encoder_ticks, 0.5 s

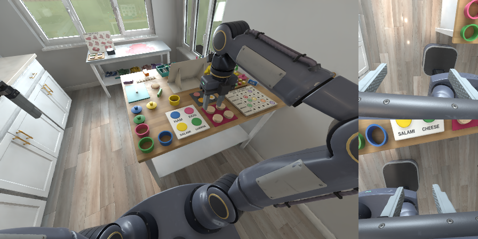R joints -13 -4 1 89 -20 100 12, 341 -262 376, 0 0 -100, 0 -100 0, 50. L joints -9 10 -10 56 -20 113 -8, 402 348 448, 0 0 -100, 0 -100 0, 110. Torso joints 542. Base. Head -19 49. Camera 46 -26 693, 62 -21 -75, -32 -95 0
1899,2005,2057,3055,1826,3183,2179,50,1941,2159,1937,2683,1820,3335,1952,110,542,0,0,2048,1837,2602

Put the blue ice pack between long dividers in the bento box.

1899,2004,2056,3056,1826,3183,2178,50,1941,2159,1937,2683,1819,3336,1953,110,541,1,-22,2074,1837,2602
